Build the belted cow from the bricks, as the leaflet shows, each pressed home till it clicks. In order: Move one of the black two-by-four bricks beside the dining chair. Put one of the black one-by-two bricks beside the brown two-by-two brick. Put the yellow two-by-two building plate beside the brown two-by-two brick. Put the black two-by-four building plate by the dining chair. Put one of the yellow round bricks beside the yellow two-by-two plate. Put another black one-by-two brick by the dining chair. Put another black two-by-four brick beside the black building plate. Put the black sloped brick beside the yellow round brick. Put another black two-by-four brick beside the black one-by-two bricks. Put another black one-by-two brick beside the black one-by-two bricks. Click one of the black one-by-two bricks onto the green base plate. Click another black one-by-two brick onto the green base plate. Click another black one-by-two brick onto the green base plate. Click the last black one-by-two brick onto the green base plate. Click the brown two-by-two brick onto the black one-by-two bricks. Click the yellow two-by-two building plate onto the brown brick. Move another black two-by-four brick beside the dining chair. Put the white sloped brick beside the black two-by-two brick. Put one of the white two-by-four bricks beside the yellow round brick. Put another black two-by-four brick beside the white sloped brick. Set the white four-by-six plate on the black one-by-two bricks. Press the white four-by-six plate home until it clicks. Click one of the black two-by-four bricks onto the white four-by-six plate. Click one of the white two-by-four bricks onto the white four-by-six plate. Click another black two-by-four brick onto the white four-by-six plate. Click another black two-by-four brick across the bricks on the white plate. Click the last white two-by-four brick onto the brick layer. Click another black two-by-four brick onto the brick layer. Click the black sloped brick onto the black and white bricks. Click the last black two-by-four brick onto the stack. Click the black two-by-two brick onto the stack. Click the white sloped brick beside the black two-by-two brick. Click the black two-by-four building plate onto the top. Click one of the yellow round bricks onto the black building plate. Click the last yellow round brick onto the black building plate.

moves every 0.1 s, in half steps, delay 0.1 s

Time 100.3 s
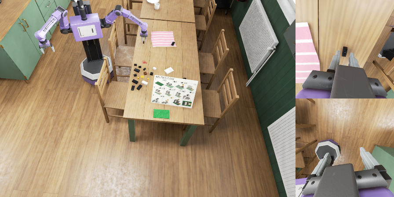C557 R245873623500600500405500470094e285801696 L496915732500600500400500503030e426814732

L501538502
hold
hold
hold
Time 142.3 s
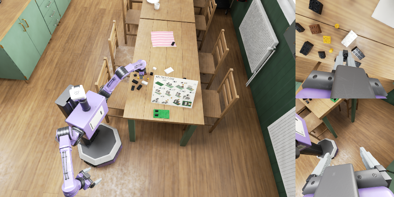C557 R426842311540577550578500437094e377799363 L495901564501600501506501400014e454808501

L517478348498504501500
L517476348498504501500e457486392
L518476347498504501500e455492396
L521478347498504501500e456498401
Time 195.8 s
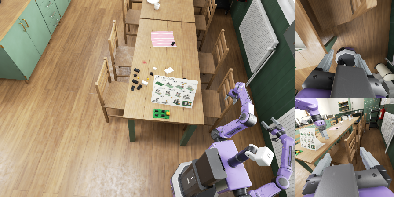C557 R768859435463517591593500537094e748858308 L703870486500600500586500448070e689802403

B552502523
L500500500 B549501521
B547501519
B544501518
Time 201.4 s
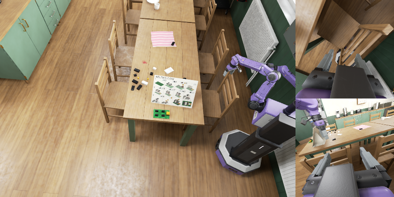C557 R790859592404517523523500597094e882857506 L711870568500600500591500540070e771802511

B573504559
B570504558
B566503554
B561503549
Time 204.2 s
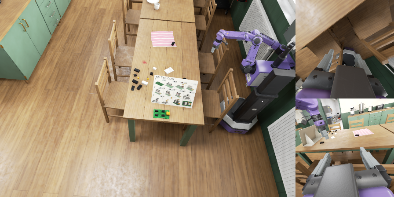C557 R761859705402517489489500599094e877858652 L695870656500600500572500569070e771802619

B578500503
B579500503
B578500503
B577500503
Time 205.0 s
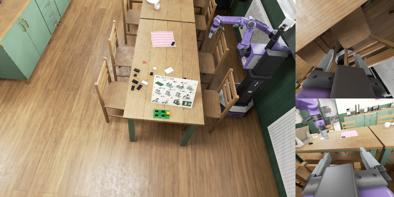C557 R763859767402517487487500599094e880857716 L698870717500600500571500570070e774802681

B564500503
B560500503
B556500503
B551500503
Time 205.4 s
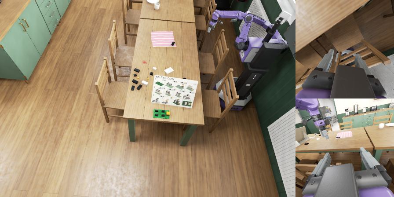C557 R763859792402517486486500599094e881858742 L698870742500600500571500571070e775802707

B545500502
B539500502
B533500501
B528500501
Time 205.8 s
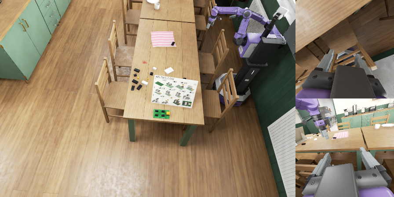C557 R763859810402517486486500599094e881858762 L698870759500600500570500571070e775802726

B521500501
B515500501
B508500501
hold
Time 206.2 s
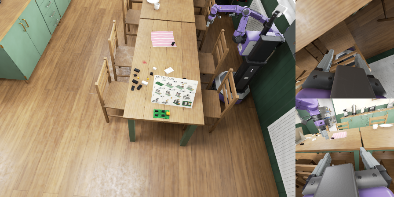C557 R763859818402517486486500599094e881858772 L699870767500600500570500571070e776802736

hold
hold
hold
hold
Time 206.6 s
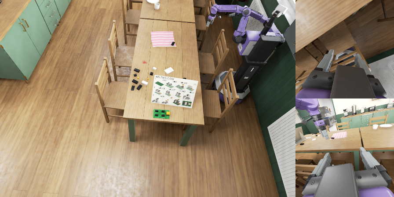C557 R763859818402517486485500599094e881858772 L699870766500600500570500571070e776802736

hold
L496500498500500500514
L474510492502498503500e492508519
L445520483508494507500e477512527
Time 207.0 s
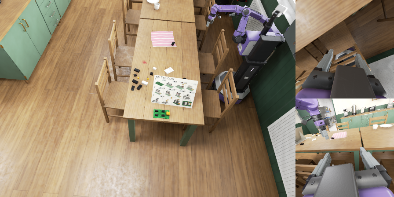C557 R763859818402517486485500599094e881858772 L698870766500600500570500571083e776802736

L411532471512490513500e457512527
L385542463515488516500e436510518
L371546457517488520500e420510507
L364548454516488521500
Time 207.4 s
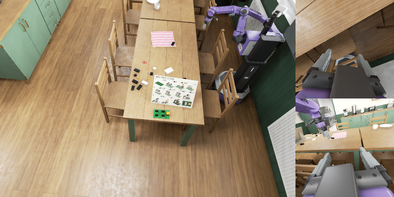C557 R763859818402517486485500599094e881857772 L685875763494600506567499575084e770803739

L362548455517486522500
L361550454515486524500
L359550455515486524500
L358548453515486524500e400528482
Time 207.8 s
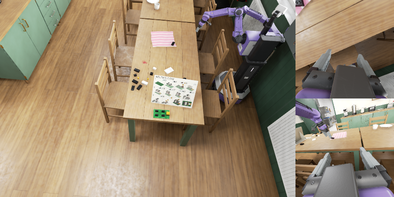C557 R763859818402517486485500599094e881858772 L664883756483598514561500579084e756805739

L358548453515486524500e400534480
L358548453516486525500e401538474
L360548452516486525500e402544468
L360548452516486525500
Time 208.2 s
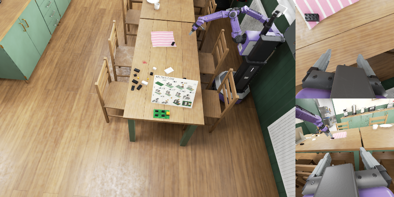C557 R763859818402517486485500599094e881857772 L642890749471593520556500583084e740810736

L360548452513486525500e406562470
L360548452513486525500e407572475
L359548455512486526500
L360546452512486526500
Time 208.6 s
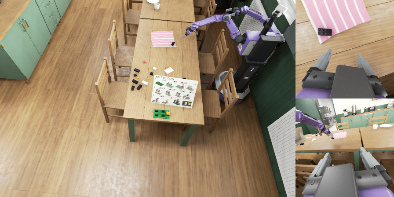C557 R763859818402517486485500599094e881858772 L621898742458588524550500587084e725819731

L360546452512486526500
L365546453512486526500e420612462
L383546460511488522500
L407544469509490518500
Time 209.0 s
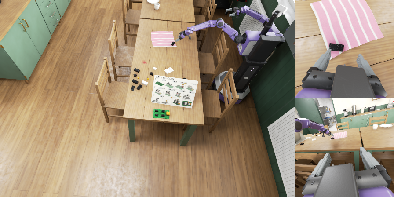C557 R763859818402517486485500599094e881857772 L599905735446580526543500590084e711834725

L441530481
L470516490
hold
hold
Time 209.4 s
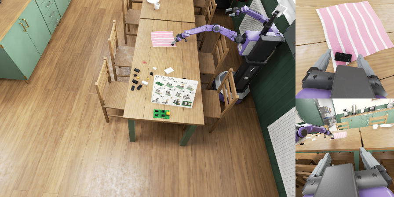C557 R763859818403517486485500599094e881857772 L590910731440576526540500592084e704846721

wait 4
L501498502
hold
hold
L498518501500498500495
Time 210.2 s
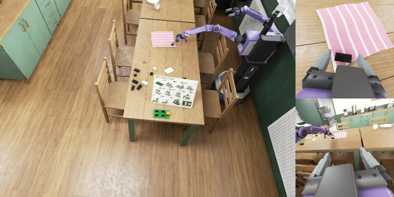C557 R763859818403517486485500599094e881858772 L590910732440575526540500592084e704847721

L498534501
L498550501
L500552500500498500500
L500538500
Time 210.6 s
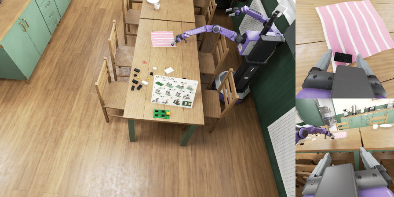C557 R763859818403517486485500599094e881858772 L590914732440575526539500592079e703849721

L502520499
hold
L502502499
hold
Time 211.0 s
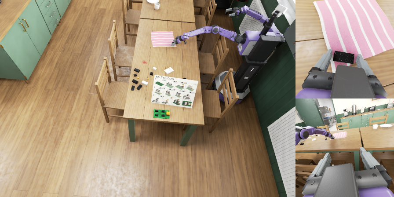C557 R763859818403517486485500599094e881858772 L590919732439575525539500592079e703851720

L500500500500500500460
L500500500500500500460
L500500500500500500460
L500500500500500500490
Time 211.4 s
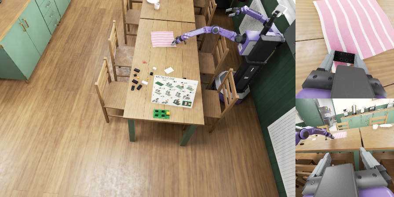C557 R763859818403517486485500599094e881858772 L590919732439575525539500592062e703851720

L500496500500500500490
L502474499500500500490
L507450500
L527424503497502492500
L552408503494502485500
L581408505488504474500
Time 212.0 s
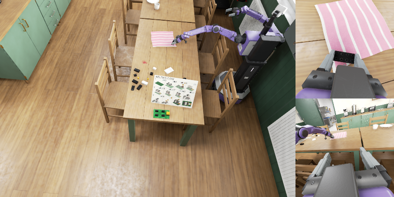C557 R763859818403517486485500599094e881858772 L591912732441576525539500592062e705844722

L601412505486504468500
L612420506484504465500e559418546
L614424505483504463500e559428543
L604434505485504466500e552444536
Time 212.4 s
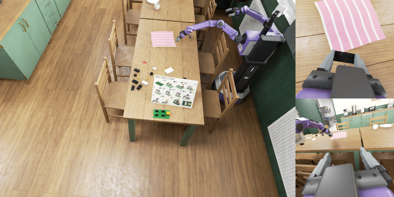C557 R763859818403517486485500599094e881858772 L606898733453586521541500591062e714830729

L587446503486504471500
L560466500490502480500
L533482501
L514494499498500494500
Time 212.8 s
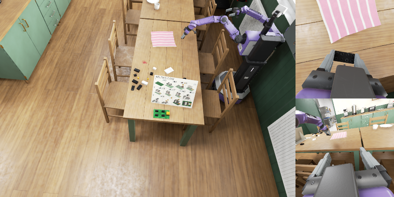C557 R763859818402517486485500599094e881858772 L619890733466593515542500591062e720825732

hold
hold
hold
B499500499
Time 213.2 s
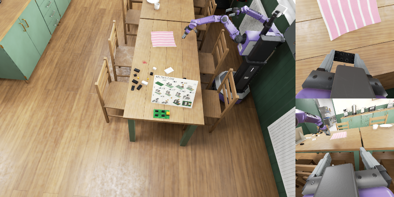C557 R763859818403517486485500599094e881858772 L620890733468594515542500591062e720825732

B494500499
B487500499
B480500499
B473500499
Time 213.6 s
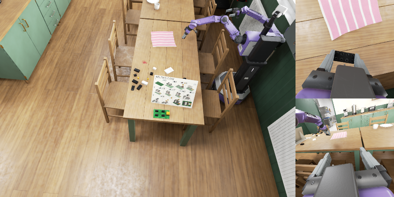C557 R763859814402517486486500599094e881858767 L619890730468594515543500590062e720825728

B467500499
B460500498
B454500498
B449500497
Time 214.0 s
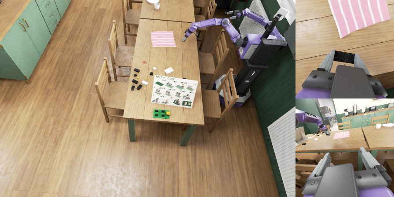C557 R763859799402517486486500599094e881858752 L619890715468594515543500590062e719825713

B444500497
B439500497
B434500497
B431500496
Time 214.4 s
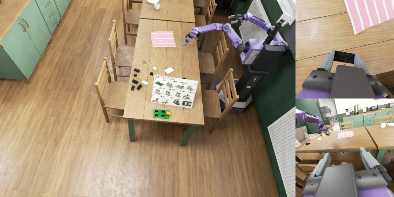C557 R763859778402517487487500599094e880858734 L618890696468594515544500590062e719825696

B428500496
B426500496
B424501496
B423501495
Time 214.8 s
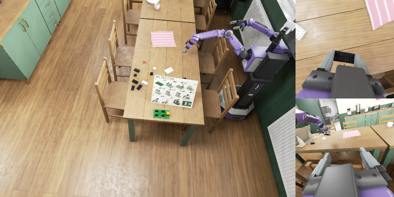C557 R763859745402517488488500599094e879858696 L617890665468594516545500589062e717825661

B422501496
B422500498
B423500498
B425500497
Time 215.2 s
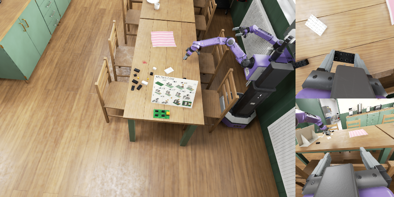C557 R762859718402517489489500599094e879858672 L616890639468594516546500589062e716825638

B427500496
B429500496
B432500496
B436500496
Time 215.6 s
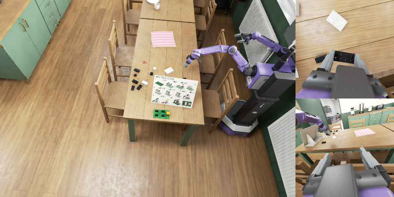C557 R761859685402517490490500599094e876858634 L613890608469594516547500588062e714825602

B441500497
B446500497
B451500497
B456500497
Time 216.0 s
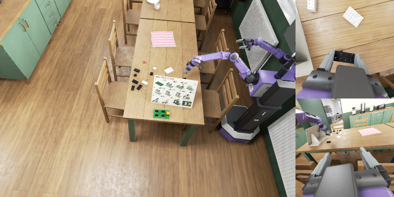C557 R760859665402517491491500600094e875858616 L612890589469594517547500588062e712825585

B462500498
B469500498
B476500499
B483500499
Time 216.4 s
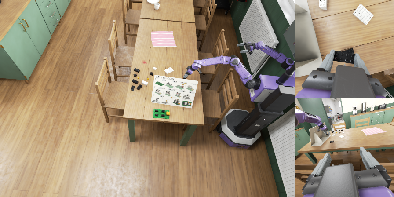C557 R759859650402517492491499600094e874858598 L611890574469594517548500588062e711825567

B489500500
hold
B496500498
B493500493
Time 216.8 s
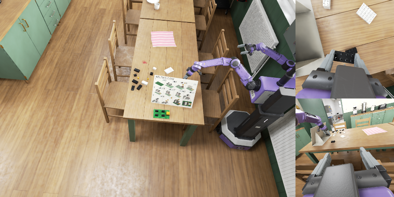C557 R759859647402517492492499600094e874858595 L611890572469594517548500588062e711825565

B487500488
B482501483
B476501478
L501498502 B471501474
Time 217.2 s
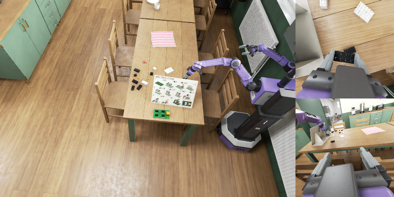C557 R765859643402517496496500600094e877858585 L613890575470594518552500585062e713825563

B466501471
R500498497 B461501466
R502498499 B457502462
L502498499 B453502458
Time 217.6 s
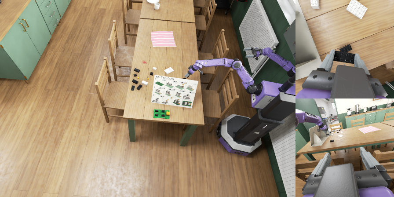C557 R774859634402517504504500600094e880858571 L617890579471594520558500581062e715825559

B449502454
R502500499 B444503451
L500500500 B441503447
B437503445
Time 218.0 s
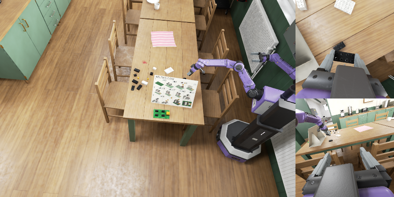C557 R789859616403517519520500598094e885858533 L626890586475594525570500571062e720825550

B434504443
B431504439
B429504437
B427505436
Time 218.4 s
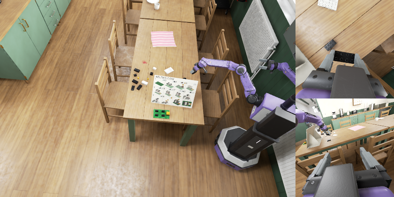C557 R802859593408517535536500593094e882858495 L636889590479594529581500558062e722825540

L500502500 B425505432
B423505432
B422505433
B421506430
